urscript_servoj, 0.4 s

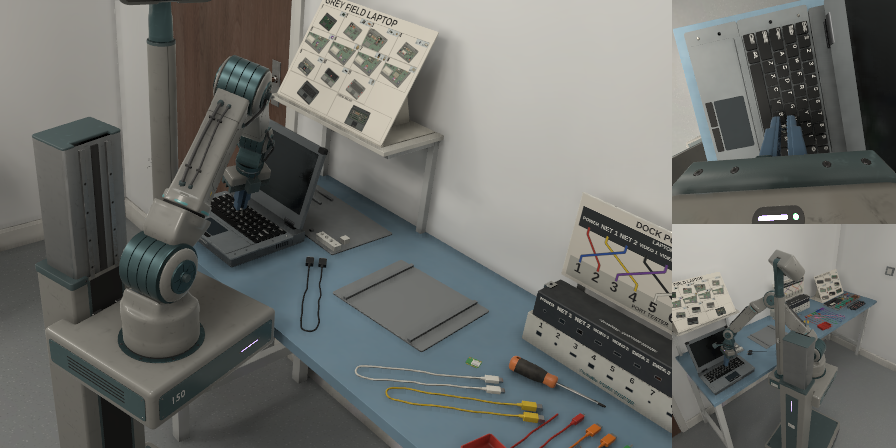R joints -94 38 23 100 -3 32 133, -188 513 84, -28 11 -95, 35 94 0, 8. Torso joints 490. Base. Camera 963 -824 1013, -47 74 -48, 82 57 8
servoj([-1.6375, 0.6662, 0.4042, 1.7522, -0.0443, 0.5580, 2.3298])
rq_move(237)
set_torso([0.490])
set_base([0.000, 0.000, 0.0000])

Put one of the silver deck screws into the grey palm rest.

servoj([-1.7152, 0.7046, 0.4155, 1.6958, -0.0567, 0.5853, 2.3283])
rq_move(254)
set_base([0.000, 0.000, 0.0003])
